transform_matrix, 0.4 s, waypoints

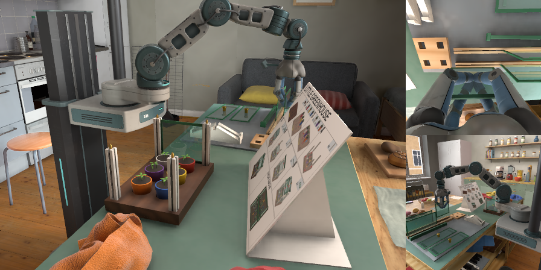R 647 221 935, 0 0 -100, 70 71 0, 4, tips 0 -12 156, 12 0 156, 0 11 156, -11 0 156. Base. Camera 795 -989 1234, -35 87 -35, 93 38 1
matrix: -0.714 0.701 0.004 0.647 0.701 0.714 0.001 0.221 -0.002 0.004 -1.000 0.935; gripper: 0.004; thumb: 0.000 -0.012 0.156; index: 0.012 0.000 0.156; middle: 0.000 0.011 0.156; ring: -0.011 0.000 0.156
base: 0.000 0.000 0.000

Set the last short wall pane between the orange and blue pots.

matrix: -0.496 0.868 0.003 0.625 0.868 0.496 -0.002 0.074 -0.003 0.002 -1.000 0.994; gripper: 0.000; thumb: 0.000 0.000 0.150; index: -0.007 0.000 0.144; middle: 0.000 -0.008 0.144; ring: 0.009 0.000 0.144
